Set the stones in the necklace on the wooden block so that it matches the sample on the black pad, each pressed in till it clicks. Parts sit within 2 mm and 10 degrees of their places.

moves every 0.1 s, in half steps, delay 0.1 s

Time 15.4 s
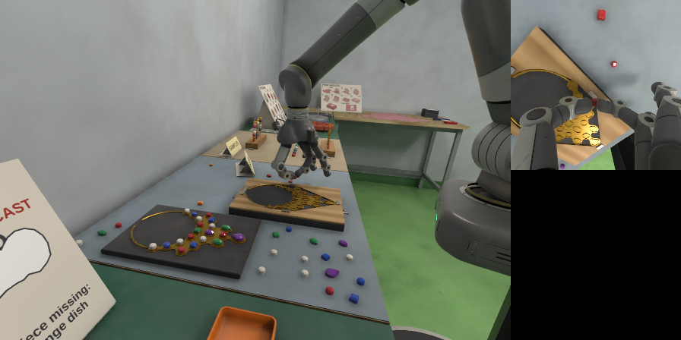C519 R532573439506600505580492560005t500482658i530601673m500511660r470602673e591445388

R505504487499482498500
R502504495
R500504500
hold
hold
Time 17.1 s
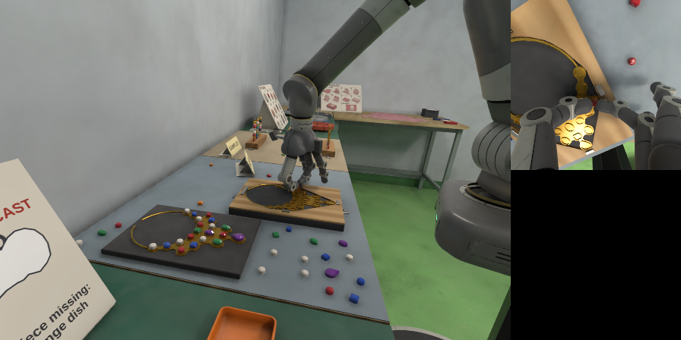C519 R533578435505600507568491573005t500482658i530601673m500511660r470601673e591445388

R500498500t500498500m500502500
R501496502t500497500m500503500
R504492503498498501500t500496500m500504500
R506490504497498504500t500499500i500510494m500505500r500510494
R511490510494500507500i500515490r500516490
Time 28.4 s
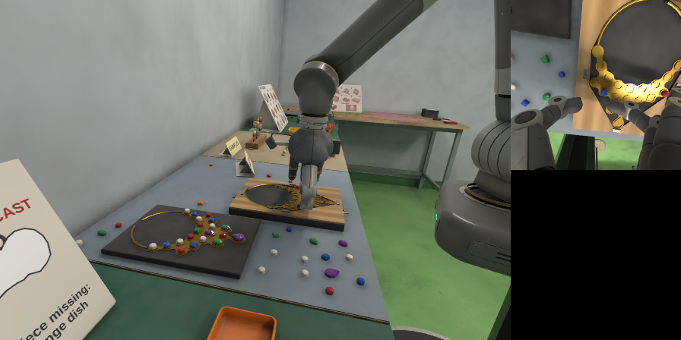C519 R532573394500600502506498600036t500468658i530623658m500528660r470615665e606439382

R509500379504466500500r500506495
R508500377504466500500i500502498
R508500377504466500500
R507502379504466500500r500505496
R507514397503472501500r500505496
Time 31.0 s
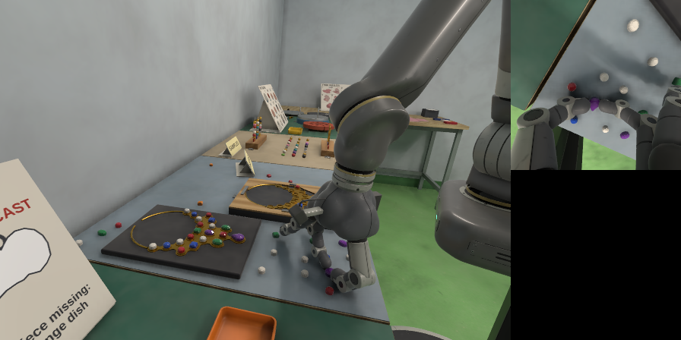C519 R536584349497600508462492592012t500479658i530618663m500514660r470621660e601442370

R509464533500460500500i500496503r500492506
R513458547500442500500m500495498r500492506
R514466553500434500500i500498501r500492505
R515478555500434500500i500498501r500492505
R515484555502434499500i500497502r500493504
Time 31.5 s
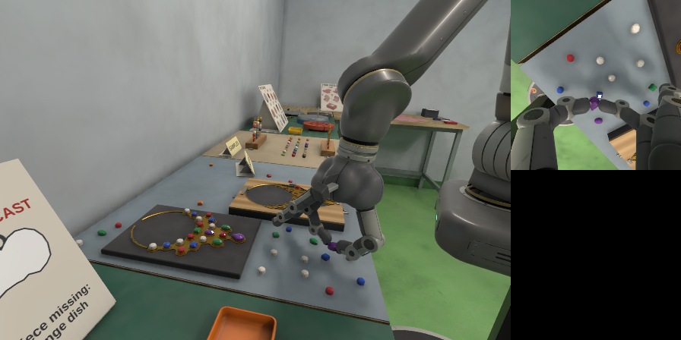C519 R538575360493600505423491564012t500479658i530611668m500514660r470609669e614438377

R514490553502436499500i500495503r500493504
R513496551501436497500
R513500551501436497500
R513500551502438499500i500496502r500498501
R513500551500438500500
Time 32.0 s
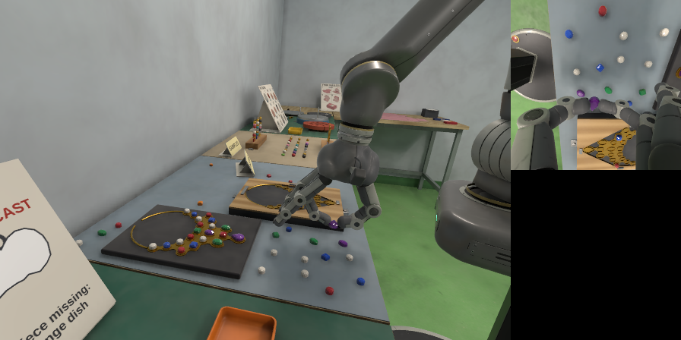C519 R542573375492600500401492507012t500479658i530606671m500514660r470601673e620436381

R513500551500436500500i500496502
R513500551502436499500i500496502
R515500550502438499500
R515500550500438500500
R513500551500436500500
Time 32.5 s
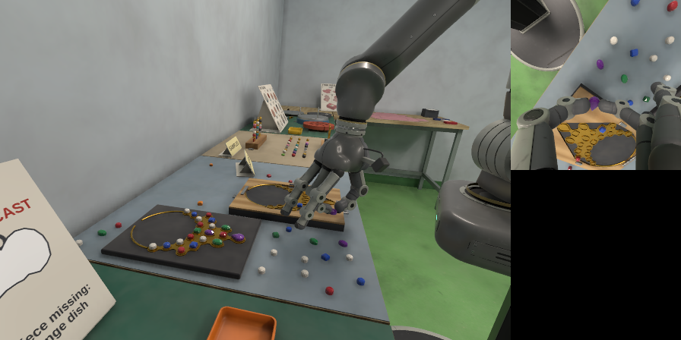C519 R545573389493600496415492449012t500479658i530601674m500514660r470600674e622436383

R513500551502434499500
R514500553502434499500
R515500555502434499500
R515500555502434499500
R516500552500434500500
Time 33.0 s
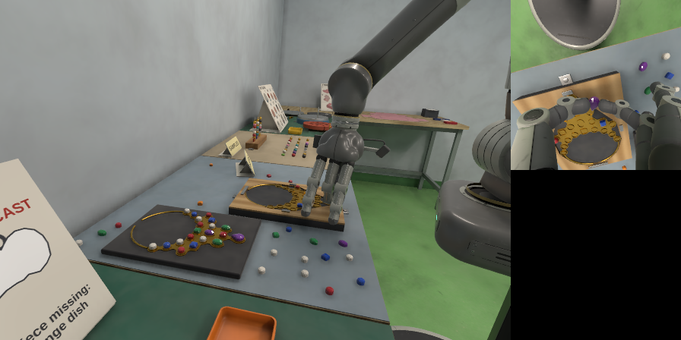C519 R549573404497600492462492408012t500479658i530600674m500514660r470600674e620437386

R513500542499446498500
R507502530502464499500
R502504514502480499500
R501504506
R501504502
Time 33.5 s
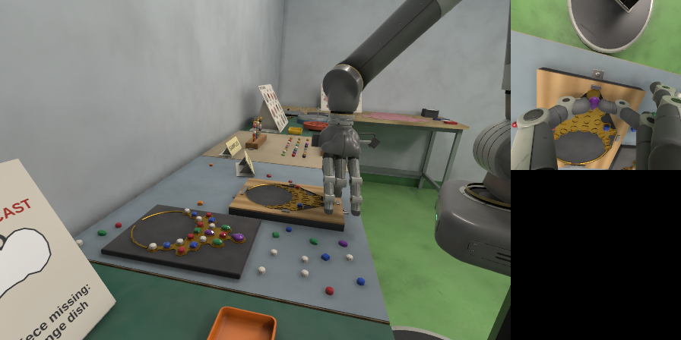C519 R551573412500600491498491400012t500479658i530600674m500514660r470600674e617437387

hold
hold
R500502500
R501510497500498500500
R501518497498498501500
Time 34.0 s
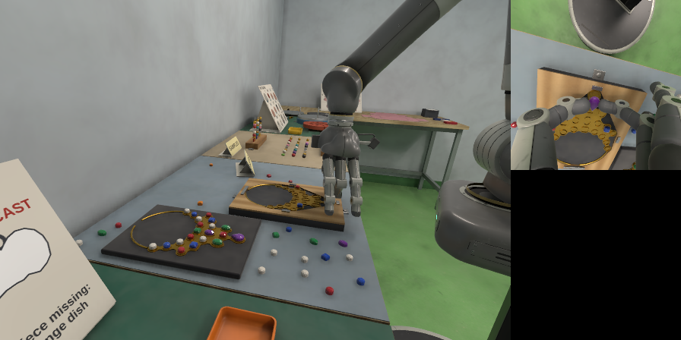C519 R552574412500600492498492400012t500479658i530600674m500514660r470600674e617437388

R501518497
R500514500
R500510500
R500508500
hold
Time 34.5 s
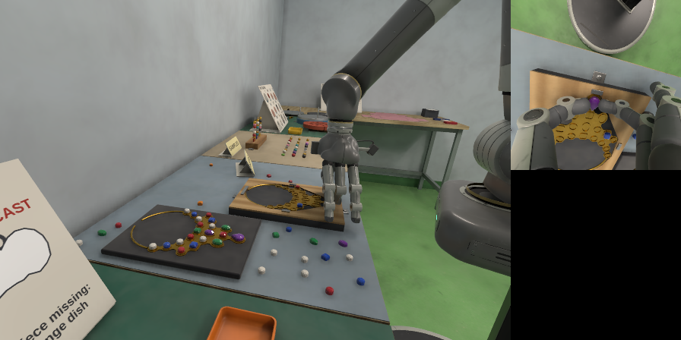C519 R552578412500600491499491400012t500479658i530600674m500514660r470600674e613438389

hold
Rm500496498
R500500500t500501499m500499499
Rt500499500m500501500r500501500
R500498500t500498500m500502500r500501500
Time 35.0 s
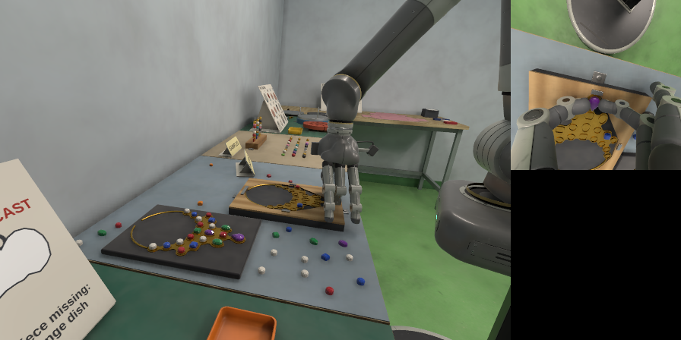C519 R552578412500600491499491400012t500479658i530600674m500514660r470601673e613438389

R500492496503498501500t500496500m500504500r500499500
R498488492504498500500i500502499m500505500r500500499
R496490482511500499500t500499500i500513493m500505500r500512493
R492494477513500500500i500516490r500518489
R496500482511500499500t500501500i500515490r500517488
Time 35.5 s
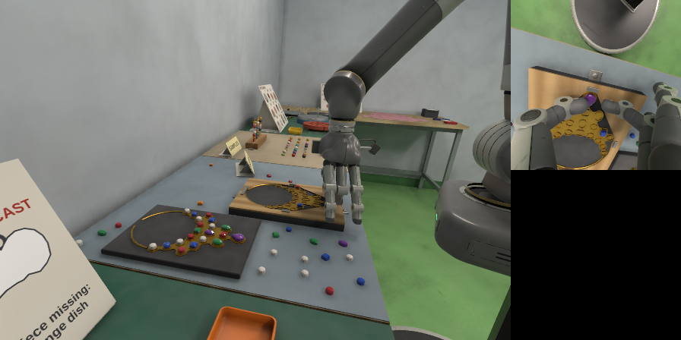C519 R551576409500600496500496400021t500476658i530609670m500520660r470608670e616437387

R498508492t500501500i500511491r500510492
R499516498i500511491r500507494
R501518497i500505496r500505496
R501516497i500503497
hold
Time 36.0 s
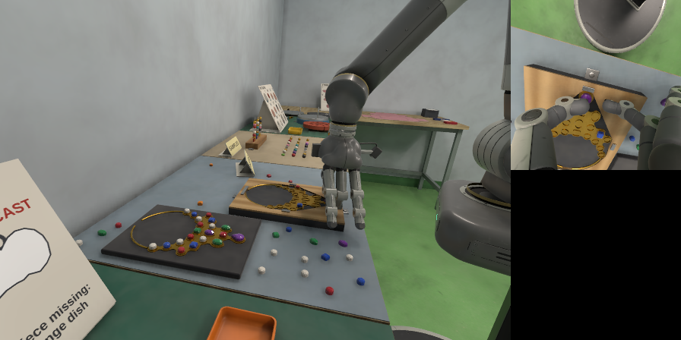C519 R550578408500600500499500400020t500478655i530622659m500521660r470624657e615437386

Rt500499504i500502498
hold
Rt500495505m500504500
R500502496t500494505i500505496
R502492495t500493506
R501480493498502501500t500493505i500503497
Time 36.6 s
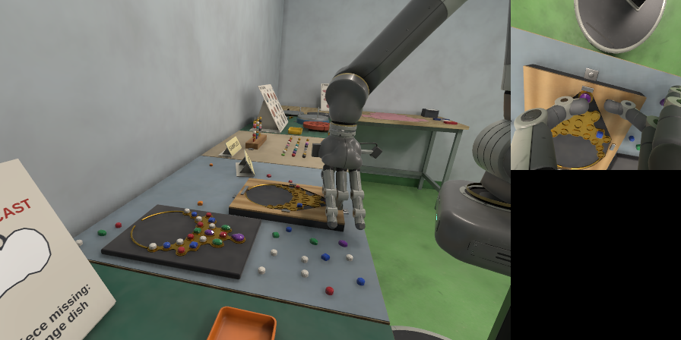C519 R551577407500600500499500400025t500476657i530623658m500524660r470624657e616437386

R499474485498508501500t500494503
R496480453496522500500t500499499
R491490420493538499500t500502497r500500499
R491498400494548501500
R492502393493552503500r500501499
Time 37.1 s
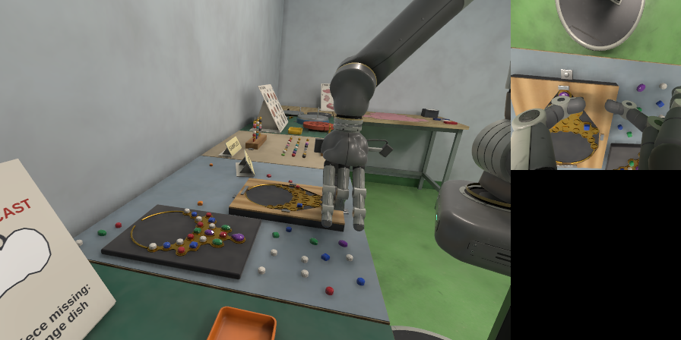C519 R549573394499600497478497403030t500471659i530625657m500525660r470623658e621436384

R492512398491548504500
R493522410493542503500
R497524442495528503500
R500520471496514502500
R500512491
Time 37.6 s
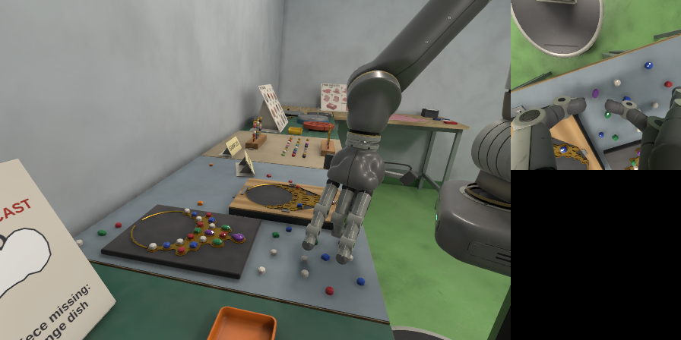C519 R548578371495600494443492418029t500472658i530625657m500525660r470625657e619437381

hold
hold
hold
R499510503497500499500t500505500m500495500
R499520503
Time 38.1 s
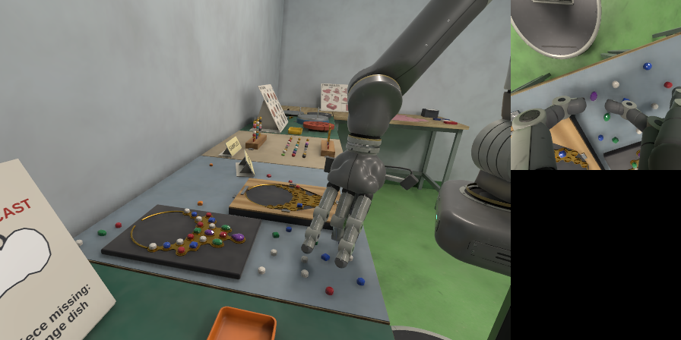C519 R548579371495600493443491418027t500473658i530625657m500524660r470625657e618437381

R499522503m500495500
R500520500t500504500m500495500
R500514500m500495500
R500510500t500503500m500495500
Rt500504500m500495500
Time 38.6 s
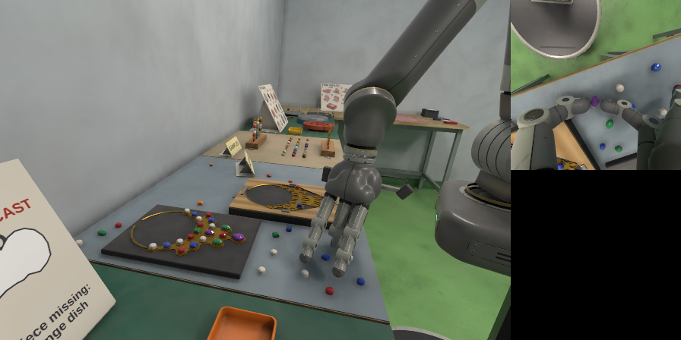C519 R548584372495600492443491418014t500479658i530625657m500516660r470625657e613438381

Rt500504500m500495500
Rt500504500m500495500
Rt500504500m500494500
Rt500500499i500499501m500498499r500499501
Rt500502497i500494505m500495496r500495505
R500500500i500493506r500493506
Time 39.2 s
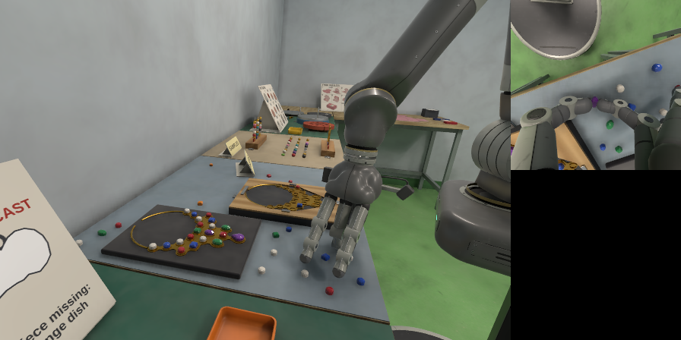C519 R548584372495600492443491418007t500482659i530625657m500512661r470625657e613438381

R500490500t500504498i500493506m500494497r500492506
R498476501i500492506r500492506
R498464505i500492506r500496503
R497458517500494500500i500492506
R487462548500482500500i500492505r500502499
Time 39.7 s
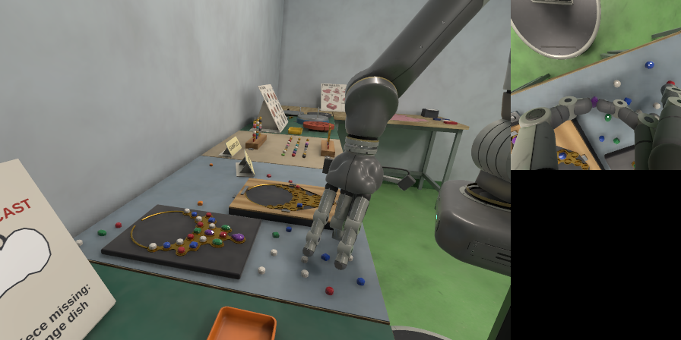C519 R548578372495600492444491418006t500482658i530613666m500511660r470609669e617437381

R478472581500470500500i500493504
R471486607499460498500
R470496618499454498500i500495503
R469502621502454499500i500495503e442510523
R471502616503456501500
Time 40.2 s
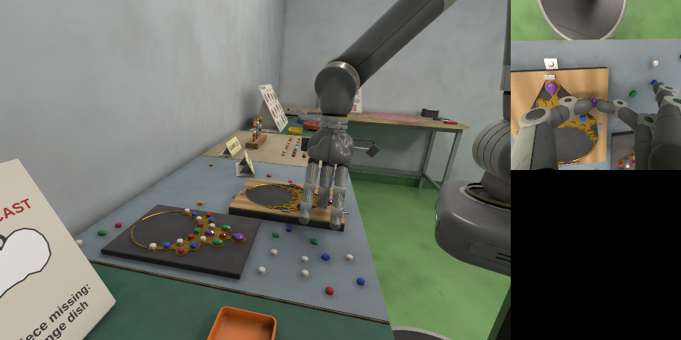C519 R541573398498599490475490404006t500482658i530603672m500511660r470611668e614437385

R477502588503466501500
R486504560502478499500
R493504528502488499500
R497504508
hold
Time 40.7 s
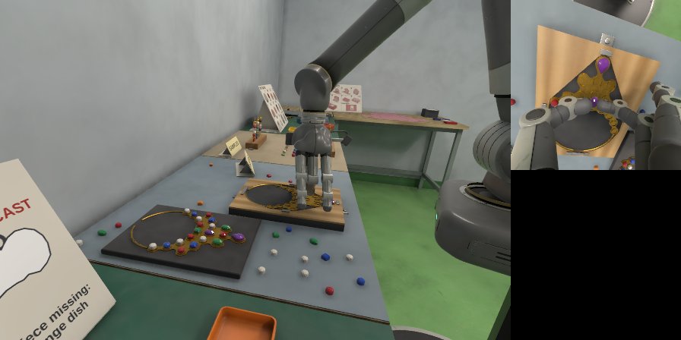C519 R536574416501600490498490401006t500482658i530600674m500511660r470611668e603440391

hold
hold
R501510497501502502500
R500520496502502504500
R500520496
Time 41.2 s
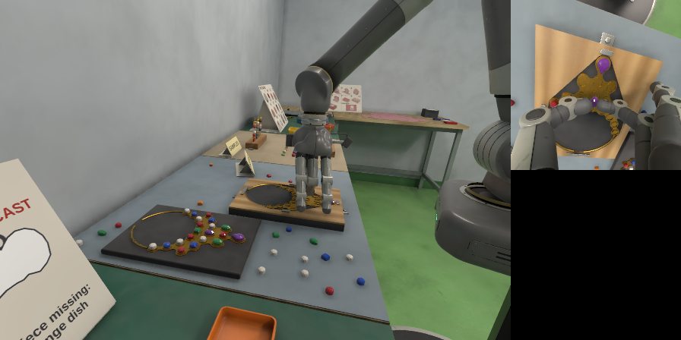C519 R536576415499600491497491400006t500482658i530600674m500511660r470611668e603441391

R499514498
R500510500
R500508500
hold
hold
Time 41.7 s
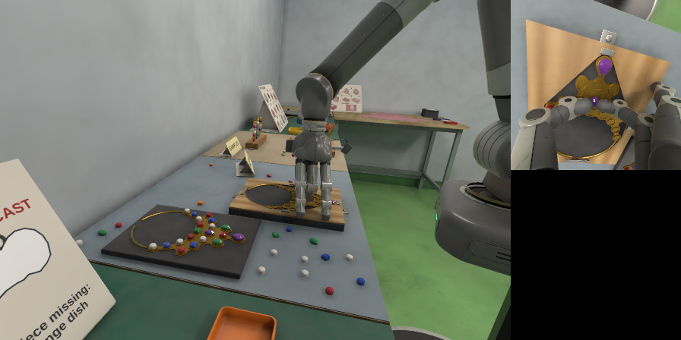C519 R536578415499600491497491400006t500482658i530601673m500511660r470611668e601441391

Rt500503499m500496498r500499500
R500502500t500501499i500499500m500498499r500499500
R500500500t500499500i500501500m500501500r500501500
R502498499t500497500i500500501m500502500r500501500
R501494497504500500500t500496500i500499500m500504500
R499490494506500499500i500500499m500504500
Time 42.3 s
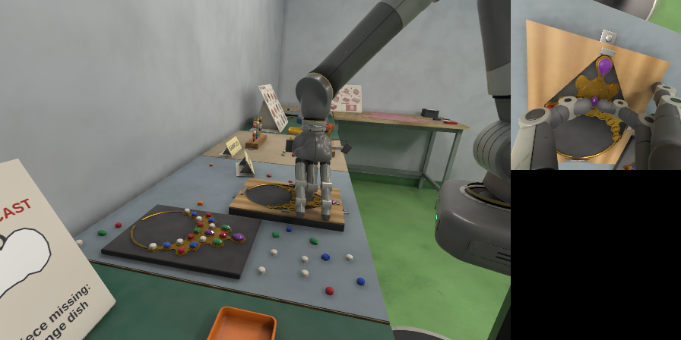C519 R536578415499600491497491400008t500481658i530603673m500512661r470612668e601441391

R499490485511500499500t500499500i500499500
R500492480513500500500t500501500i500507496m500504500r500504497
R499500485509498500500i500514492m500503500r500507494
R498508492504500500500i500516489m500502500r500510491
R499516498502500499500t500501500i500514490r500509493
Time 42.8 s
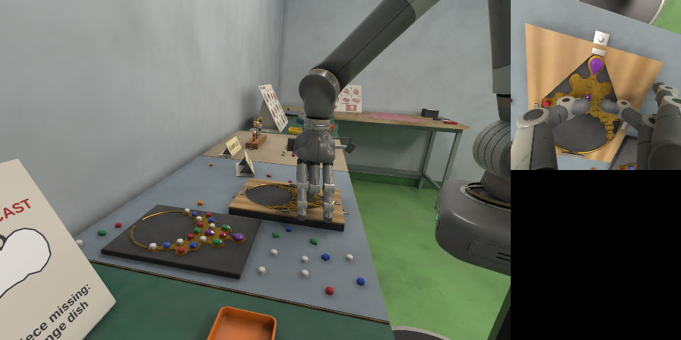C519 R536577412499600500498500400015t500479658i530612668m500518661r470615665e604440388

R501518497i500505496r500507494
R501518497i500509493
Ri500505496
Rt500500504
hold
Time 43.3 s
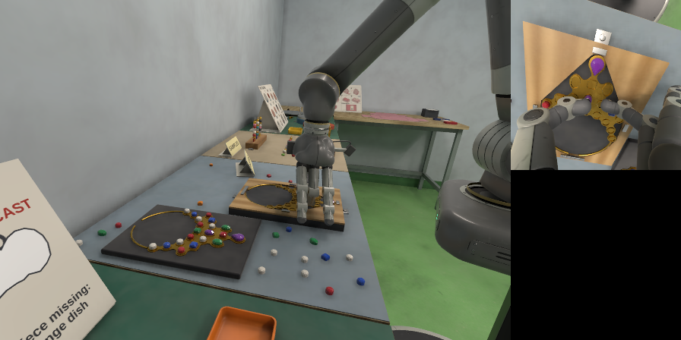C519 R536578412499600501498501400014t500480655i530623659m500518661r470623658e603440388

R502510495t500494505m500505500r500501500
R502502495t500491505i500501499m500506500
R500494496t500490505
R498482496t500490504i500501499
R494474492497498499500i500501499r500500499
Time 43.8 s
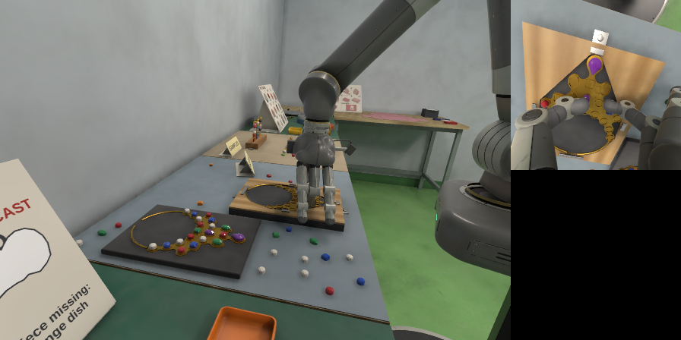C519 R536577411499600501498501400024t500476659i530623658m500523661r470624657e604440387

R479480470496494500500t500500499
R464490446496492500500t500503497r500501499
R453498429496490500500
R445500420494486501500
R444502418493486499500
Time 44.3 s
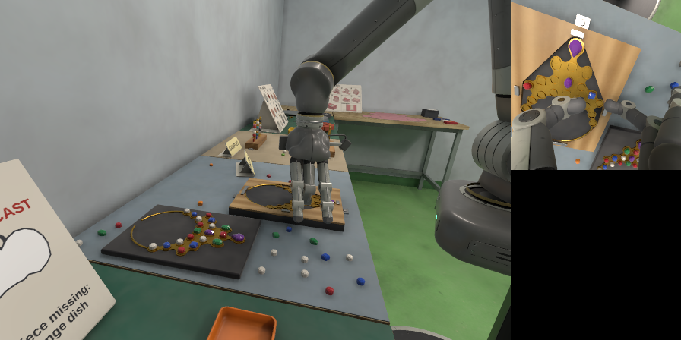C519 R528573400500600498504498400028t500472658i530624657m500524661r470625656e603440386

R444502418493486499500
R451512424494486501500e458518482
R460522439494490501500
R473524462496494502500
R489520485
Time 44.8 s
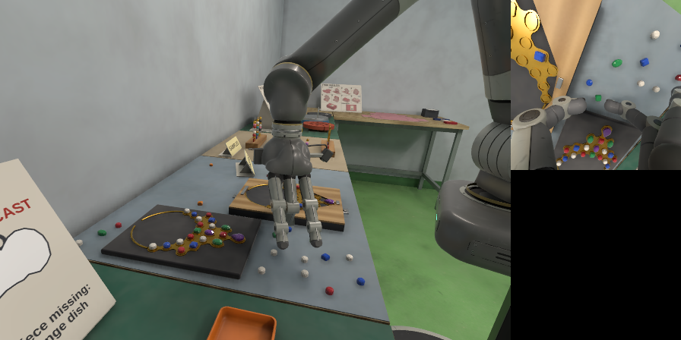C519 R515576379502600492516492402028t500473658i530624657m500524661r470625657e591445382

R498510496
R500504500498500501500
hold
hold
R501508502500498500500t500504500m500495499
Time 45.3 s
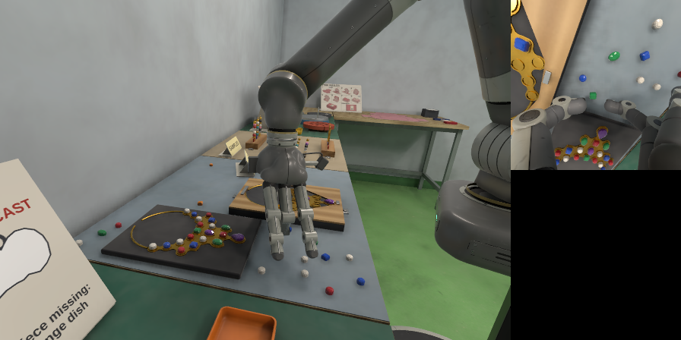C519 R513578377501600491517491402028t500473658i530624657m500524661r470625657e589446381

R502518504m500494499
R502522504t500504500
R501520502t500504500m500495500
R500516500m500495500
R500510500t500504500m500495500
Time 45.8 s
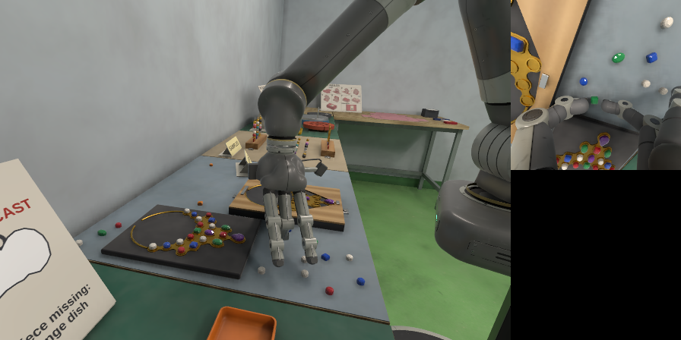C519 R513583377501600492518491402016t500477658i530624657m500517660r470625657e585448382

Rt500504500m500495500
Rt500504500m500495500
R500500500t500504499m500495500
Rt500505499m500495500
Rt500501499i500499501m500498499r500499501
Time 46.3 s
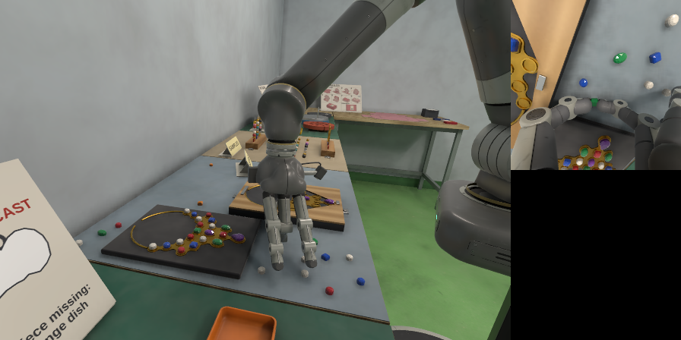C519 R513584377501600492518491402006t500482658i530624657m500511660r470625657e585448382

Rt500502498i500494505m500496497r500493506
R500500500i500493506
R500490500t500504498i500492506m500494497r500492506
R502476504i500492506r500492506
R511464524499506498500i500492506r500492506
R522458551499516498500i500492505r500492505
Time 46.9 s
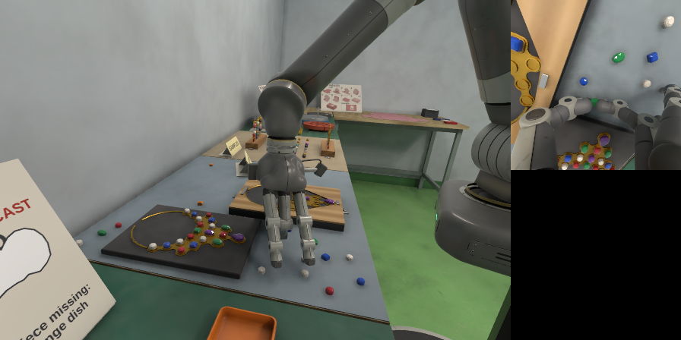C519 R514581377501600491518491402006t500482658i530615664m500511660r470616664e587447382

R537462584500524500500i500492505r500492505
R549472609500530500500i500493504r500492505
R553484621500534500500i500493504r500492504
R550496616499534498500
R541502591501526497500
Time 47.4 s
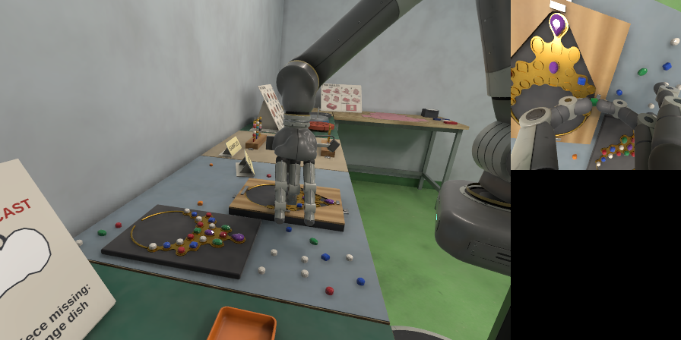C519 R524573402499600491494491401006t500482658i530604672m500511660r470604672e599442388

R528502564502518499500
R513504532502510499500
R504504509
hold
R499500498
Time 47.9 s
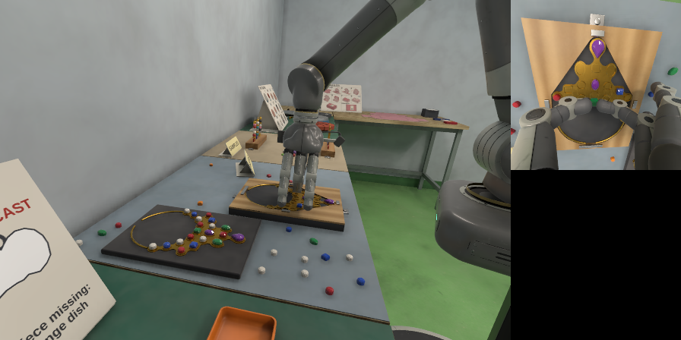C519 R530574417498600491479491403006t500482658i530601673m500511660r470600673e600442391

hold
hold
R499512498
R497522499e481506498
R497522499
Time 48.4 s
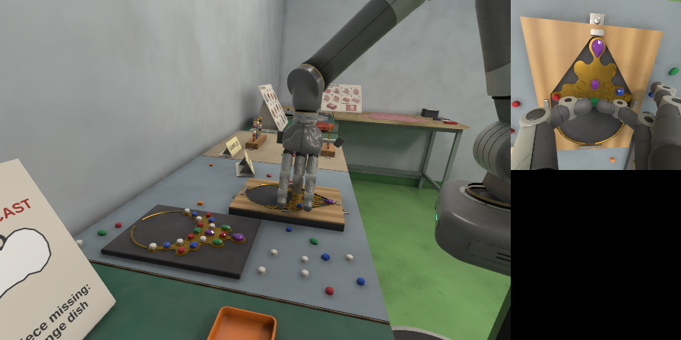C519 R530575416498600491479491403006t500482658i530601673m500511660r470600673e598442391

R499516498
R500510500
R500506500
R500504500
hold
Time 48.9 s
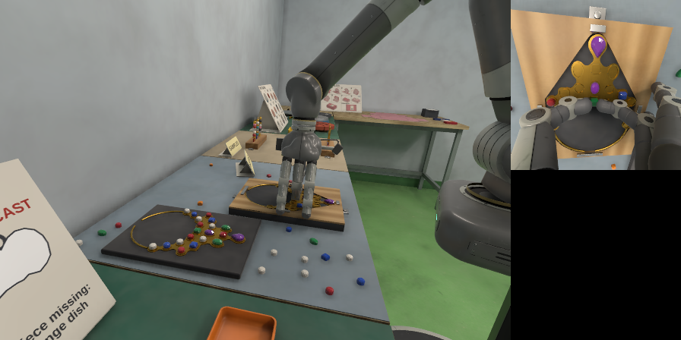C519 R529578416498600491479491403006t500482658i530602673m500511660r470601673e597443392

R500504500
hold
Rt500503499m500495498
R500502500t500501499m500498499
Rt500499500i500499500m500501500
R500500500t500497500i500499500m500502500
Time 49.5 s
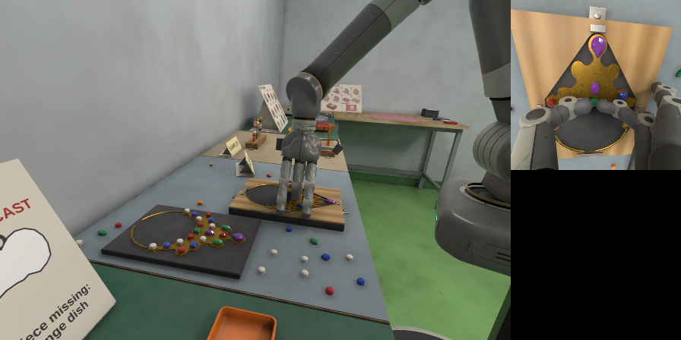C519 R529578416498600491479491403006t500482658i530602673m500511661r470601673e597443392

Rt500496500i500500501m500504500
R498494496i500500501
R497490493506502499500t500499500
R496490486512500497500t500501500i500503498m500503500r500504498
R496492482514500496500i500512492r500512493
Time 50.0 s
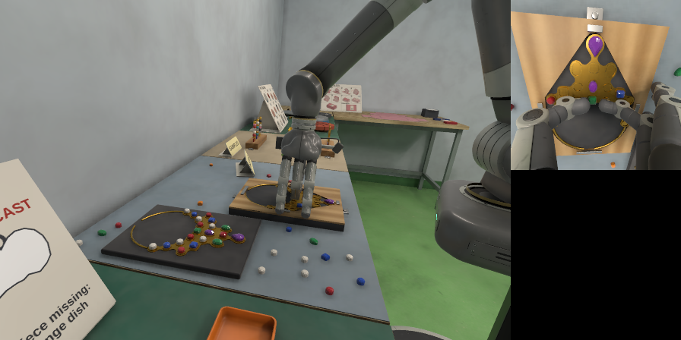C519 R529577415499600495479495402014t500478658i530602673m500515661r470601673e598442389

R496500486510500498500t500502500i500513491r500514492
R497510495i500514490r500513492
R500516500i500512491r500511492
R502520499r500509493
R501518497500500500500
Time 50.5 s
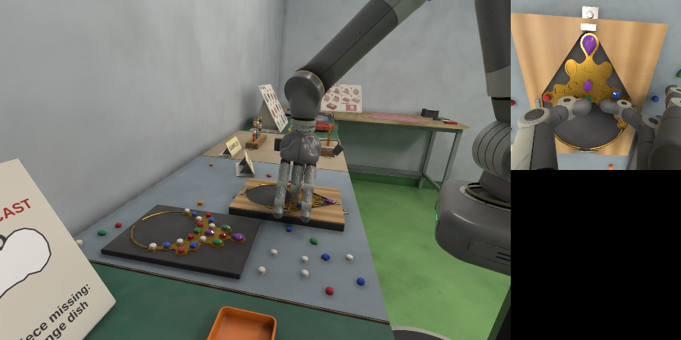C519 R528578414500600500479500402013t500481656i530620661m500517661r470618662e597442388

hold
Rt500499504
hold
Rt500493505i500501499m500505500
R500504496t500490505m500507499r500501499
R499494494t500488505i500502498
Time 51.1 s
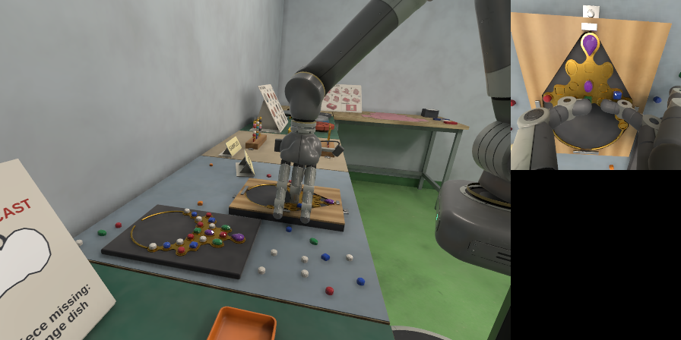C519 R528578414500600501479501402016t500480656i530623659m500519661r470623659e597442388

R501482493t500489505m500504500r500502499
R499474485498504501500t500491503
R496480449496510502500t500500499
R494490412496514500500t500503498
R492498384494520501500t500504498r500501499
